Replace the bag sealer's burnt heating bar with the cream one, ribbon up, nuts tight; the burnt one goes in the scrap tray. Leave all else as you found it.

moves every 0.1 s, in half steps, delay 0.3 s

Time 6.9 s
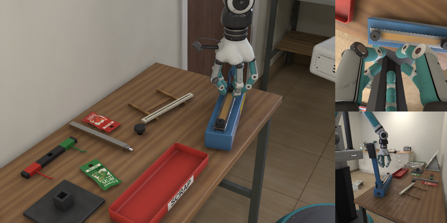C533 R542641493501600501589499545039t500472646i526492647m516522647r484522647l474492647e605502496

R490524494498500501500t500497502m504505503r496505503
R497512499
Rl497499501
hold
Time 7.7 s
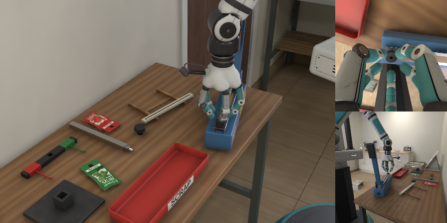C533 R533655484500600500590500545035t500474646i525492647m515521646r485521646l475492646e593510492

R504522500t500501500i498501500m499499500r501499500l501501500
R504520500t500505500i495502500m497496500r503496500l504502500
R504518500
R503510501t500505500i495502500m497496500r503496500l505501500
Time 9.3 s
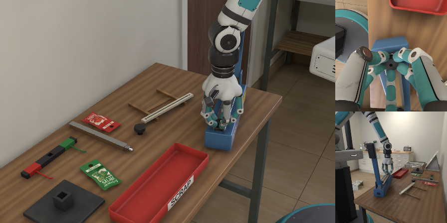C533 R534663484500600500481500598021t500481645i518495646m510516646r489514645l482494645e588514491

R503496501500396500500
R503498501500396500500
R504496500500396500500
R504496500500394500500
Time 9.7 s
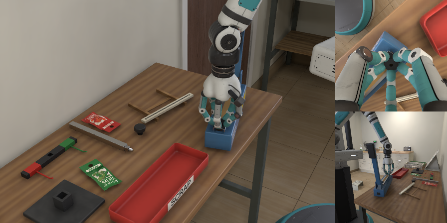C533 R534662484500600500417500556021t500481645i518495646m511516646r489514645l482494645e589514491

R503498501500394500500m496490495l508504496
R503498501500396500500
R504496500500396500500
R503496501502396499500
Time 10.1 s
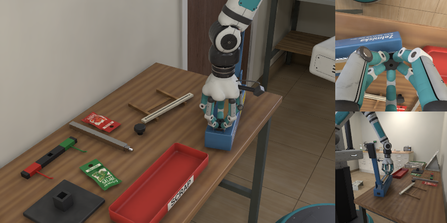C533 R534662484500600500402500480022t500481645i518495646m511516646r489515646l482494645e589514491

R503498501502396499500
R504498500500396500500
R503498501500396500500
R503498501500396500500
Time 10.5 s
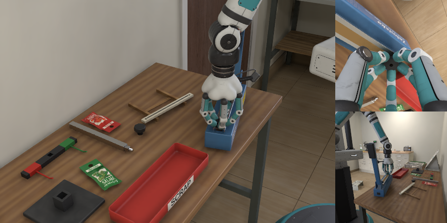C533 R534662484500600500453500412022t500481645i518495646m511516646r490515646l482494645e589514491

R503498501500396500500
R503498501500396500500
R503498501500396500500t500506497m497490495
R503498501501396502500t500503499i495501498m498495498r503496498l504502498
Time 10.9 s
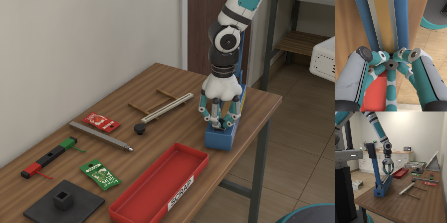C533 R534662484500600500529500404022t500481645i518495646m511516646r489515646l482494645e588514491

R503498501501396502500t500500499i500501500m500501500r500501500l500501500
R503498501500414500500t500499500i501500500l499500500
R503498501500456500500m501501500r500501500
R503498501500488500500t500499500i501499500r500501500l499500500
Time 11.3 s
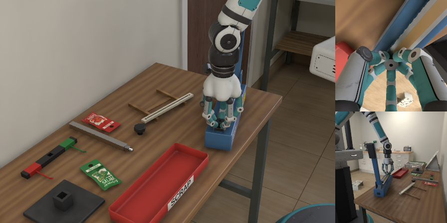C533 R534662484500600500583500444022t500481646i518494646m511516646r489515646l482494645e589514491

Rt500498500i502499500m502501500r499501500l498500500
R503498501500520500500t500497500i503498500m502502500r498503500l497500500
R503498501500562500500
R502498499500594500500i503499500m502502500r498503500
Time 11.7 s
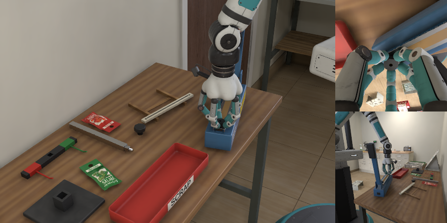C533 R534662484500600500598500481025t500479646i519494646m512517646r488516646l481493646e589514491

R502498499500604500500t500498500m502502500r498502500l498499500
R502498499500604500500i502499500r498502500
R501498502501604502500t500498501l498499501
R501498502501604502500
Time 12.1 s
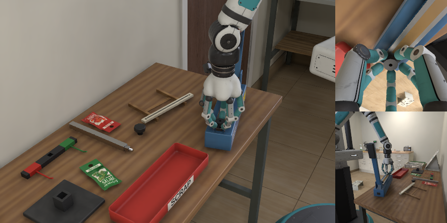C533 R534662484500600500577500436031t500476646i522493646m514519646r486519646l478493646e589514491

R503498501500604500500i501500501
R502498499500604500500
R502498499500604500500
R503498501500604500500
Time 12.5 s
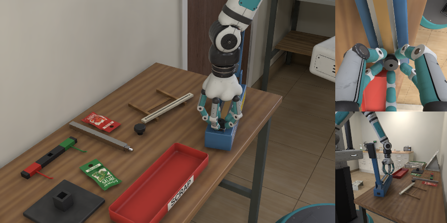C533 R534662484500600500509500400035t500474647i524492646m515521646r485521646l476492646e589513491

R503498501500604500500
R503498501498604501500
R502498499498602501500
R503498501500604500500
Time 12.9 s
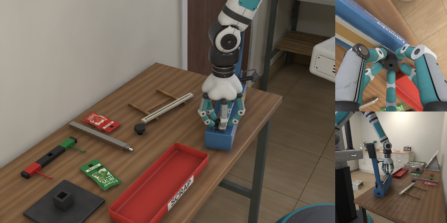C533 R534662484500600500443500418036t500474647i525492647m515521646r485521646l476492647e589514491

R503498501500604500500
R503498501500604500500
R502498499500604500500
R500500500500604500500
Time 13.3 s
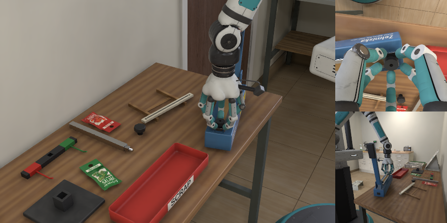C533 R534662484500600500402500482036t500474647i525492647m515521646r485521646l476492647e589513491

R501500502500604500500
R503498501500604500500
R503498501500604500500
R503498501501604502500
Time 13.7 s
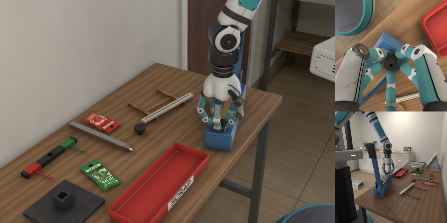C533 R534662484500600500423500564036t500474647i525492647m515521646r485521646l476492647e589514491

R503498501501604502500
R502498499498604501500
R502498499498604501500
R503498501500604500500t500502500i498501500l502501500
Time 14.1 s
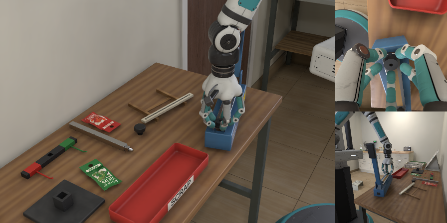C533 R534662484500600500492500600036t500474647i525492647m515521646r485521646l476492647e588514491

R503498501500602500500t500505500i494502500m498497501r502497501l505502500
R503498501500600500500t500505500
R503498501500568500500t500505500i495502499m497496500r503497500l505502500
R502498499500528500500t500502500i498500500r502498500l501500500
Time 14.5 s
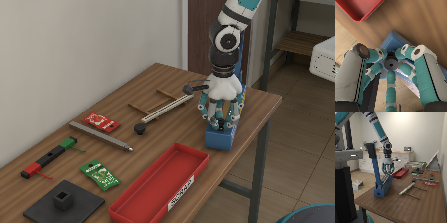C533 R534662484500600500565500576035t500475647i524492647m515521646r485521646l476492647e589514492

Rt500504498i494502497m497496497r503496497l505501497
Rt500506497i491503496m495493496r505493496l508502496
R503498501500496500500t500504498i492502496m496495497r504495497l506502497
R503498501500464500500t500505498i492502496m496494497r503495498l506502497
